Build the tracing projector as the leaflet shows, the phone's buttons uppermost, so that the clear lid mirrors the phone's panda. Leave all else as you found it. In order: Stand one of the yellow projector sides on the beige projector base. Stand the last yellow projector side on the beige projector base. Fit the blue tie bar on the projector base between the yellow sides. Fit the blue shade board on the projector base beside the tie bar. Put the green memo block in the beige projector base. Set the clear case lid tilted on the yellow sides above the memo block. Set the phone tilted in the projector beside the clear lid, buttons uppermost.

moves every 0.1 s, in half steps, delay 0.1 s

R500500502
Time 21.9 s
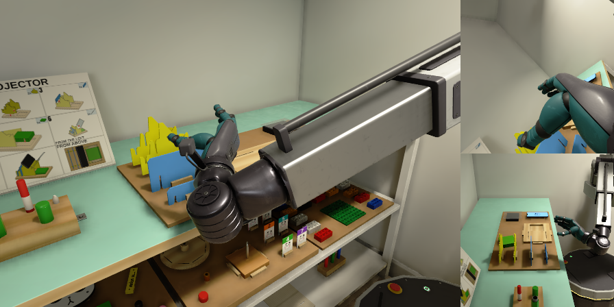C523 R480546396438491578576470558093t515490622i521603619m504605623r487605619l472601598e513553350

B499502500
B498508500
B496515500
B493523500
B490530500
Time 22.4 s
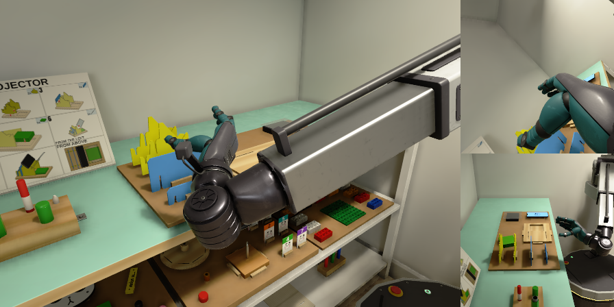C523 R479546392438491578576470558093t515490622i521603619m504605623r487605619l472602598e512553347

B488536500
B487541500
B486546499
R498500502 B485549499
B484552500
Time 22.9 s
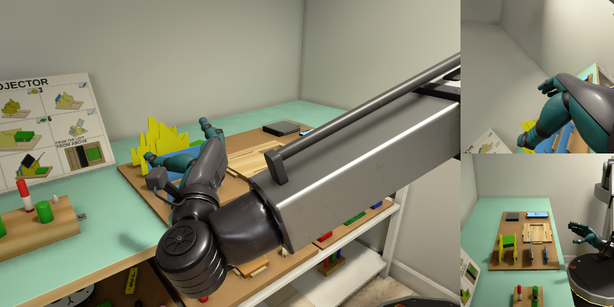C523 R475546373438491578576470558093t515490622i521603619m504605623r487605619l472602598e507553327

B484553500
B485552499
B485550499
B486546500
B487543500
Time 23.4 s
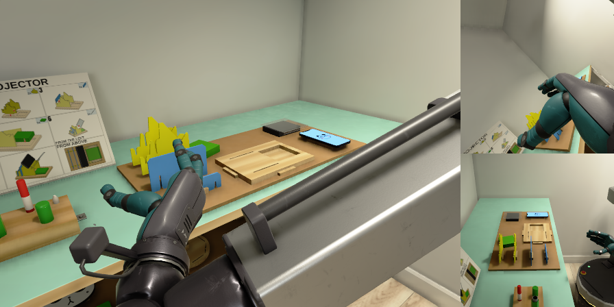C523 R467546344438491578576470557093t515490622i521603619m504605623r487605619l472602598e500553301

B488537500
B490531500
B492524500
B495517500
B497509500
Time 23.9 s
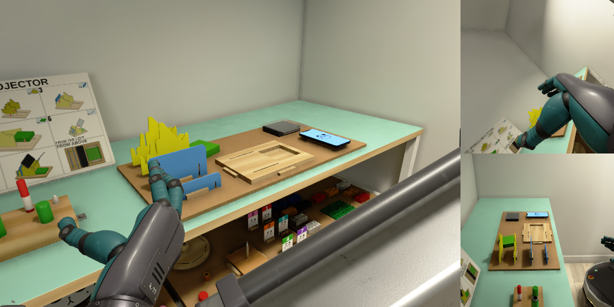C523 R463546327438491578576470557093t515490622i521603619m504605623r487605619l472602598e495553282

hold
hold
hold
hold
R483496517500494500500t500502500i500498501m500498500r500498500l500499501
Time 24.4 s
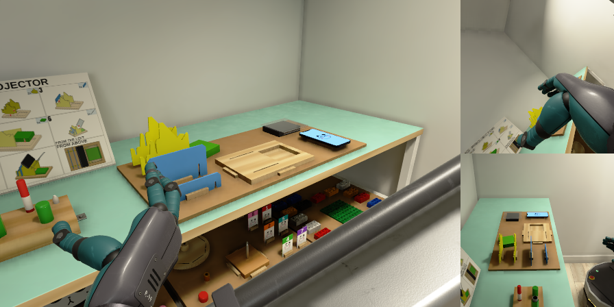C523 R462546325438491578576470557093t515490622i521603619m504605623r487605619l472602598e495553280

R464488537500488498500t500505500i500495502m500494500r500495500l500496502
R445482558500482498500t500509500i500492502m500491500r500491500l500494503
R431478571502478498500t500510500i500491503m500490500r500490500l500492504
R422476579501474496500t500511500i500490502m500489500r500489500
R421474581501472496500t500511500m500489500r500489500l500495502
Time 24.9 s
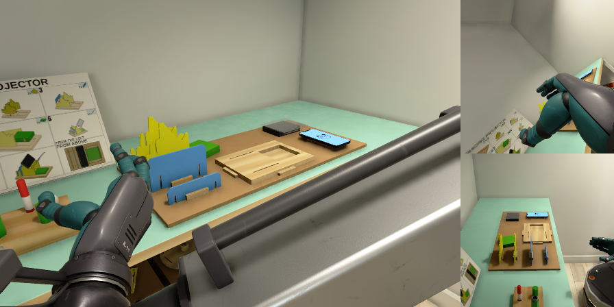C523 R449542337428491569567469567079t515500622i521594622m504595623r488595620l472594602e491550290

R425474584503470493500t500511500i500492501m500489500r500489500l501494502
R428472586505470491500t500509500i500492501m500489500r500489500l501492503
R430472589504470489500t500507500i500490500m500489500r500489500
R431474591504468487500t500505500i500489500m500489500r500490500l500494502
R436478597503466485500t500505500i500491500m500495500r500495500l500493502
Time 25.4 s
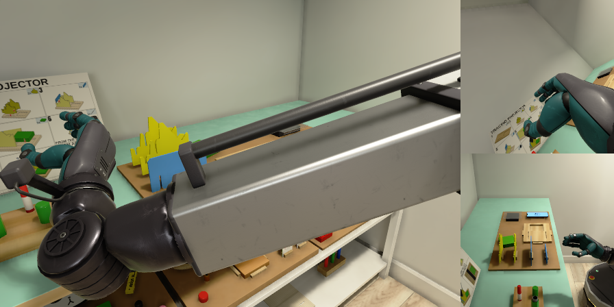C523 R429535358412496548546463581050t515514622i521580623m504578623r488578620l473585606e485544313

R440480598503466483500t500506500i500496500m500496500r500496500l500491502
R449484600504466479500t500507500i500496500l500495501
R459488601504468477500t500506498i500493499m500496499l500496501
R471494599504468475500t500496500i500498500m500499500
R481500597503470473500t500498500l500498500
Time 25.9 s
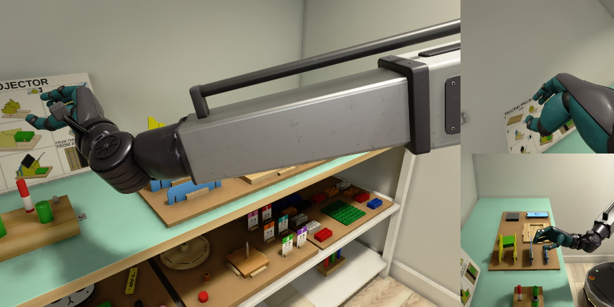C523 R414532382403510520513455588032t515523621i521570623m504571623r488572620l472576607e483537344

R493508597503472471500t500501500m500501500
R503512597501474469500t501516497i500493499m500497499
R517516595498476468500t500501500i500501500m500501500
R527522593498478466500t500499501i500502500
R537526593498478466500
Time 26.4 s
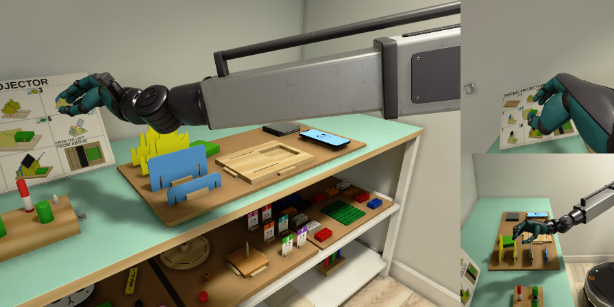C523 R414536405407536497480456587028t515527621i521569623m504571622r488572620l473574607e489529374

R547526591498480466500
R558532589496482464500
R568536586494486465500
R573534582492488465500
R579530578492490465500
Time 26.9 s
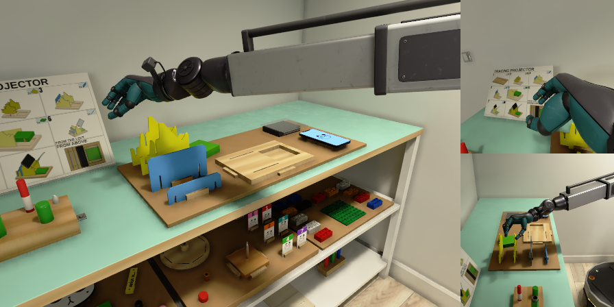C523 R428545427424562481454469583034t515523622i521572623m504572623r488572620l473574607e501522401

R582530573492490465500
R585528566492492467500
R581524557491494471500
R575520548492494475500
R557516537492496479500
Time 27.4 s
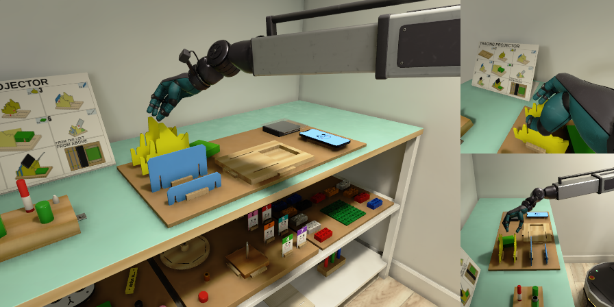C523 R450553444445578470442491581034t515523622i521572623m504572623r488572620l473574607e514516421

R539510524495498485500
R518504511
hold
hold
hold
hold
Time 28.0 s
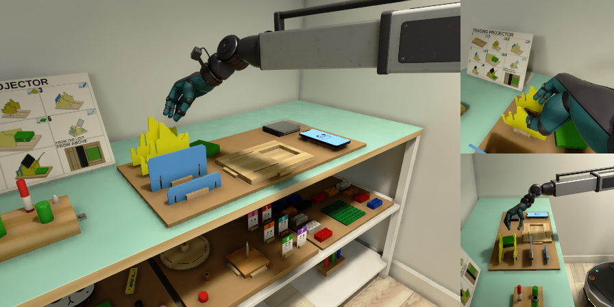C523 R458555448453582467440498580034t515523622i521572623m504572623r488572620l473574607e519514428

R492514491t500503500i500499500m500498500r500497500l500495500
R482528481t500506500i500495500m500495500r500494500l500492500
R476540478i500492500m500492500r500494500l500492500
R476542480t500505500m500495500r500494500l500494500
R479538483t500505500i500495500m500495500r500495500
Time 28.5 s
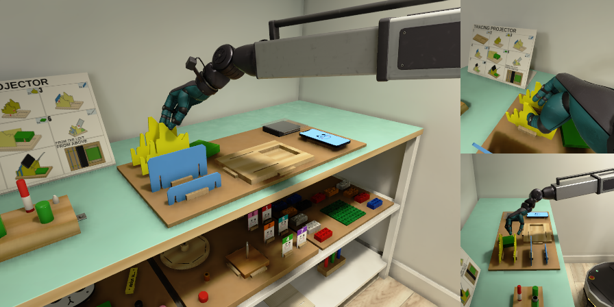C523 R454561444453582467440498580023t515528622i521567623m504566623r488567620l472567607e516518425

R484530489t500505500i500496500m500496500
R491516494t500504499m500498500
R495504497t500501500i500499500m500499500
Rt500502499i500499500m500499500
Rt499500500
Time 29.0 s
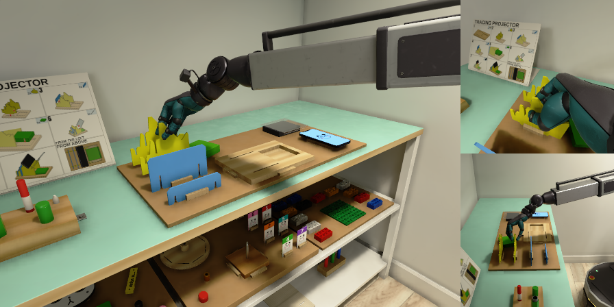C523 R451566442453582467440498580014t516533622i521562623m504562623r488562620l472564607e513523423

R500500502t499501500i500498500m500498500r500497500
Rt500504500i500495499m500495500r500494500l500496500
Ri500495499m500495500r500494500
Rt500504500i500495499m500495500r500494500
Rt500503500i500495499m500495500r500494500l500497500
Rt500503500i500495499m500495500l500497500
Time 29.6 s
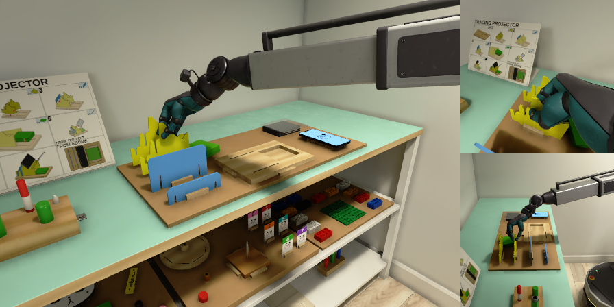C523 R451566442453582467440498580003t515538622i521556621m504556623r488555620l472560608e513523423

Rt500501500i500499500m500500499r500496499l500496500
Rt501506497i500499500m500500499r500498499l500494499
Rt501511495i499497499m500499499r500498499l500494499
Rt501513495i499495499m500498499
Ri499494498m500497499
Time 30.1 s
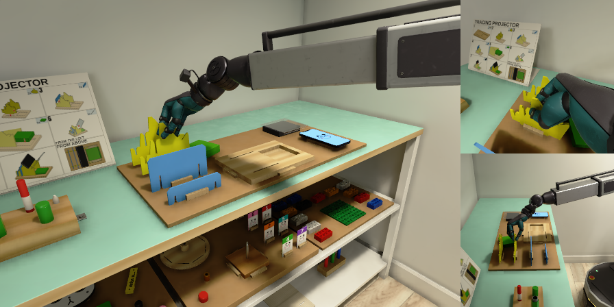C523 R451566442453582467440498580000t515539621i521555621m504554623r487553620l472553607e513523423

Rt501511496r501497499l500499500
Rm500497499
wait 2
R500478500
R505456503
R529452517500498500500
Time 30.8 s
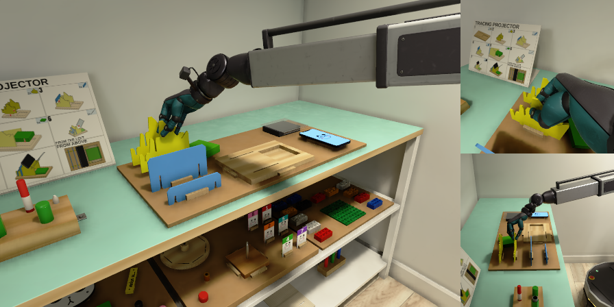C523 R451563442453582467440498580000t515539621i520554621m504554623r488553620l472551607e513522423

R557464537502496500500
R580478553502496502500
R594492559502496502500
R600498560500494502500
R601498555502494500500
